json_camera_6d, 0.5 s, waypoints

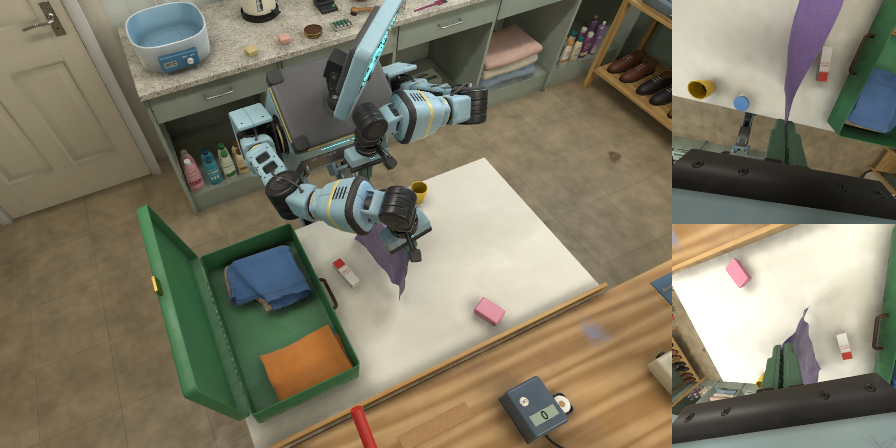R 185 60 1140, 27 46 85, -85 52 -1, 2. L 79 -122 1273, -1 60 80, -89 35 -28, 2. Base. Camera 1240, -3 -58 -81
{"right": {"position": [0.185, 0.060, 1.140], "rotation": [0.445, 0.721, -0.531, -0.854, 0.520, -0.010], "gripper": 0.002}, "left": {"position": [0.079, -0.122, 1.273], "rotation": [0.449, 0.720, -0.530, -0.894, 0.355, -0.276], "gripper": 0.002}, "base": [0.000, 0.000, 0.000]}

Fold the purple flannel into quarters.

{"right": {"position": [0.230, 0.055, 1.169], "rotation": [0.443, 0.723, -0.531, -0.814, 0.572, 0.099], "gripper": 0.000}, "left": {"position": [0.124, -0.125, 1.303], "rotation": [0.450, 0.721, -0.527, -0.890, 0.414, -0.192], "gripper": 0.000}, "base": [0.000, 0.000, 0.001]}
